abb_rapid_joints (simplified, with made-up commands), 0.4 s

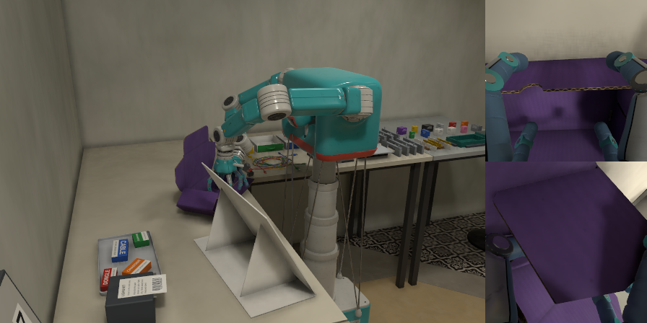R joints 50 47 -87 117 -7 -38 75, 416 -61 861, 57 62 -54, 36 41 84, 62, tips 0 -35 123, 93 0 111, 0 40 123, -92 0 112. L joints 95 29 -108 89 99 -55 -13, 453 74 895, 2 -3 -100, -5 100 -3, 100, tips 0 57 123, 55 0 123, 0 -56 123, -56 0 123. Torso joints 495. Base. Camera 837 1508 1538, -28 -90 -34, -95 31 -1
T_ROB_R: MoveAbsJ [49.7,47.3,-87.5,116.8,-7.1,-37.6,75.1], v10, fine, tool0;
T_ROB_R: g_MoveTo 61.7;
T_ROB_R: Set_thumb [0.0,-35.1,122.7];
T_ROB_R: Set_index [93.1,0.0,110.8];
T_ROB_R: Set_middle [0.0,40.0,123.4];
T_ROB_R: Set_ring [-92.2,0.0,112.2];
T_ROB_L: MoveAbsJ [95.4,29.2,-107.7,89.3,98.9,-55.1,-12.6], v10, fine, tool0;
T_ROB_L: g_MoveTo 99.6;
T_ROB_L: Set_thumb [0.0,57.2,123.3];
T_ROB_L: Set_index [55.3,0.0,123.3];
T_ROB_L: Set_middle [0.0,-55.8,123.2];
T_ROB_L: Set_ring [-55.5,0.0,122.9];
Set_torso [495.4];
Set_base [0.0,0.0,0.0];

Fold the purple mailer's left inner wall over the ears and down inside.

T_ROB_R: MoveAbsJ [49.3,46.9,-87.6,115.8,-7.4,-37.0,75.1], v10, fine, tool0;
T_ROB_R: g_MoveTo 84.7;
T_ROB_R: Set_thumb [0.0,-59.6,121.8];
T_ROB_R: Set_index [95.9,0.0,108.0];
T_ROB_R: Set_middle [0.0,39.7,123.4];
T_ROB_R: Set_ring [-87.6,0.0,115.8];
T_ROB_L: MoveAbsJ [98.3,29.8,-104.3,89.2,98.4,-58.6,-31.7], v150, fine, tool0;
T_ROB_L: g_MoveTo 71.4;
T_ROB_L: Set_thumb [0.0,44.3,123.5];
T_ROB_L: Set_index [30.0,0.0,121.4];
T_ROB_L: Set_middle [0.0,-30.2,121.3];
T_ROB_L: Set_ring [-29.8,0.0,121.1];
Set_base [0.2,0.0,0.0];
